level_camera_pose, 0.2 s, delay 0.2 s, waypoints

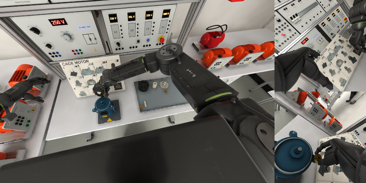R -237 542 294, 0 100 0, -99 0 14, 0, tips 1 32 104, 25 49 105, 5 38 58, -8 35 52, -18 34 47. L -448 383 224, 10 91 41, -20 42 -88, 81, tips 13 10 103, 18 -89 104, 3 -90 105, -11 -90 102, -24 -88 86. Base. Camera 720, 0 87 50, 100 0 0
R441635323500600500401500514000t500500500i500500500m500500500r500500500l500500500 L388596306510591541480542412081t500500500i500500500m500500500r500500500l500500500 B500500500

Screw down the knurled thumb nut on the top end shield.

R441635324499600500401500514000t510503498i495494497 L388596306509591541480542411081 B501499500
